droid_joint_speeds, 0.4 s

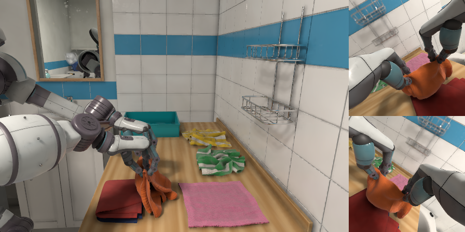R joints 104 70 -85 124 -148 45 -114, 729 -237 155, 34 15 -93, 91 19 36, 0, tips 19 42 154, 31 59 154, 6 65 154. L joints 82 22 -61 117 12 -83 60, 729 -112 155, 34 -16 -93, -91 19 -36, 3, tips 23 -44 153, 32 -67 156, 6 -67 154. Torso joints 411. Base. Camera 732 -986 543, 11 96 -26, 99 -12 1

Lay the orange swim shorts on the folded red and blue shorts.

[-0.20, 0.12, 0.03, 0.19, -0.43, -0.04, 0.27, 1.00, 0.000, 0.000, 0.000, 0.000, 0.000, 0.000, 0.000, 0.000, 0.000, -0.11, 0.05, -0.10, 0.18, -0.25, -0.01, 0.11, 1.00, 0.000, 0.000, 0.000, 0.000, 0.000, 0.000, 0.000, 0.000, 0.000, -0.001, 0.000, 0.000, 0.000]
